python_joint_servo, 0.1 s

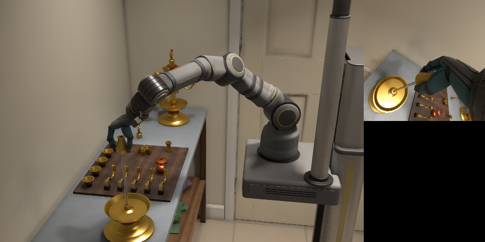R joints -18 45 51 60 -69 79 79, 519 335 295, 0 1 -100, 97 -26 0, 27, tips 12 18 104, 20 58 105, 5 59 105. Torso joints 490. Base. Camera 146 1336 857, 17 -89 -42, -98 -18 -2
arm.servo_j([-0.314, 0.779, 0.883, 1.040, -1.204, 1.383, 1.380])
arm.gripper.move(0.027)
arm.move_thumb(0.012, 0.018, 0.104)
arm.move_index(0.020, 0.058, 0.105)
arm.move_middle(0.005, 0.059, 0.105)
torso.move(0.490)
base.move(0.000, 0.000, 0.000)

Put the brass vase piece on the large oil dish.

arm.servo_j([-0.172, 0.691, 0.925, 1.253, -1.170, 1.186, 1.524])
arm.gripper.move(0.012)
arm.move_thumb(0.013, 0.034, 0.101)
arm.move_index(0.019, 0.050, 0.103)
arm.move_middle(0.005, 0.050, 0.102)
